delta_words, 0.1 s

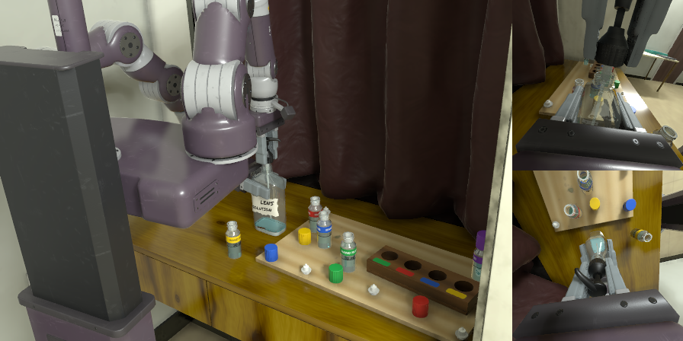R -9 560 1289, 0 100 -1, -65 -1 -76, 30. L 3 643 1278, 76 14 -64, -64 0 -77, 56. Base. Camera 770, -3 42 91, 100 6 0

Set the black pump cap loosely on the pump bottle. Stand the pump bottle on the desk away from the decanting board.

R left 2 down 7 away 1 close 6 L down 1 tipaway 0 close 9 B500500500
